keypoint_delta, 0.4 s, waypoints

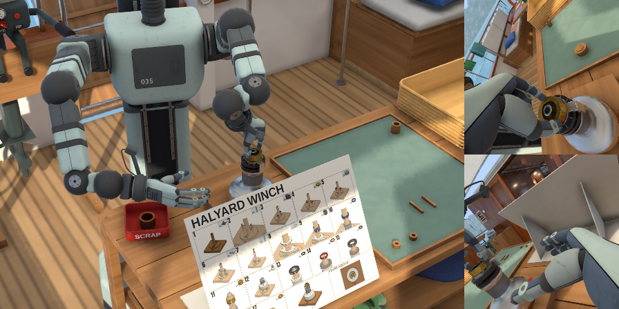R -89 1011 1284, 82 13 56, 56 0 -83, 80, tips 13 -7 104, 18 85 105, 3 86 105, -10 86 102. L 52 984 1380, 0 100 0, -53 0 -85, 24, tips 12 -14 104, 13 -64 106, 6 -38 53, -8 -36 47. Base. Camera 1172, 0 59 81, 100 0 0

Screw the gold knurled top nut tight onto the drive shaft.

R500500500502500496497500503t500500500i500500500m500500500r500500500 L500499500506501503496501498t501500500i499499500m500500500r500501501 B500500500
